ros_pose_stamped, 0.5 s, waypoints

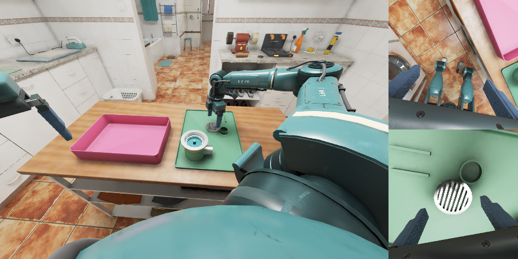R 417 -485 66, 0 0 -100, -91 40 0, 91. L 410 76 298, 0 0 -100, 0 -100 0, 110. Base. Head -42 43. Camera 91 -55 487, 54 -49 -68, -67 -74 0
right_pose: {position: {x: 0.4174, y: -0.4852, z: 0.0658}, orientation: {x: 0.546, y: -0.838, z: -0.002, w: 0.001}}
right_gripper: {position: 0.0911}
left_pose: {position: {x: 0.4100, y: 0.0759, z: 0.2978}, orientation: {x: 1.000, y: 0.001, z: 0.000, w: 0.000}}
left_gripper: {position: 0.1100}
base: {forward: 0.0000, left: 0.0000, turn_left: 0.000}
head: {pan: -0.732, tilt: 0.750}

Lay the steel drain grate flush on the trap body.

right_pose: {position: {x: 0.4154, y: -0.4855, z: 0.0229}, orientation: {x: 0.539, y: -0.843, z: 0.000, w: -0.004}}
left_pose: {position: {x: 0.4099, y: 0.0759, z: 0.2978}, orientation: {x: 1.000, y: 0.001, z: 0.000, w: 0.000}}
base: {forward: -0.0001, left: 0.0000, turn_left: 0.000}
